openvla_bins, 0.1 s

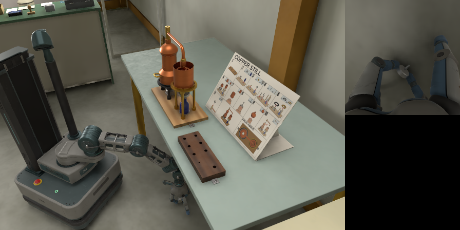R 48 538 1795, 5 80 60, 90 -29 32, 29, tips 0 -24 157, 106 0 152, 0 25 157, -107 0 151. Base. Camera 1534, -4 -80 -60

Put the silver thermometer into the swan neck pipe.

128 126 126 128 128 128 23 128 128 128 128 128 128 128 128 128 128 128 128 128 128 128
